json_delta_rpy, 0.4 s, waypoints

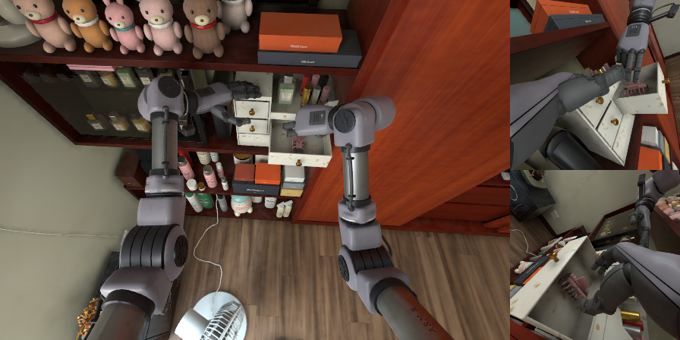R 625 -227 1008, 48 -12 -87, 24 97 0, 63, tips 15 8 124, 24 86 126, 5 86 125, -11 40 66, -27 38 59. L 698 -40 1036, 10 -45 -89, -37 81 -45, 57, tips 92 -65 76, 29 -132 108, 5 -142 112, -19 -136 106, -43 -115 93. Base. Head -10 61. Camera 226 -12 1558, 48 -9 -87, -18 -98 0

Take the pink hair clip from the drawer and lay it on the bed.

{"right": {"position": {"x": -3.5, "y": 1.6, "z": -2.6}, "rotation": {"roll": 0.0, "pitch": -0.1, "yaw": 0.0}, "grip": 0.64, "thumb": {"thumb_x": 0.1, "thumb_y": 0.6, "thumb_z": 0.0}, "index": {"index_x": 0.2, "index_y": -0.8, "index_z": 0.1}, "middle": {"middle_x": 0.0, "middle_y": 0.3, "middle_z": 0.1}, "ring": {"ring_x": 0.0, "ring_y": 0.0, "ring_z": 0.1}, "little": {"little_x": -0.3, "little_y": -0.1, "little_z": 0.1}}, "left": {"position": {"x": -4.7, "y": 3.4, "z": -16.4}, "rotation": {"roll": 2.8, "pitch": 3.0, "yaw": 0.6}, "grip": 0.44, "thumb": {"thumb_x": -0.1, "thumb_y": 0.0, "thumb_z": 0.1}, "index": {"index_x": -0.9, "index_y": 6.0, "index_z": 4.7}, "middle": {"middle_x": 0.0, "middle_y": 15.4, "middle_z": 10.2}, "ring": {"ring_x": 0.8, "ring_y": 9.4, "ring_z": 7.0}, "little": {"little_x": 0.5, "little_y": 1.7, "little_z": 1.7}}, "base": {"forward": -0.2, "left": 0.0, "turn_left": 0.0}, "head": {"pan": -0.3, "tilt": 0.1}}
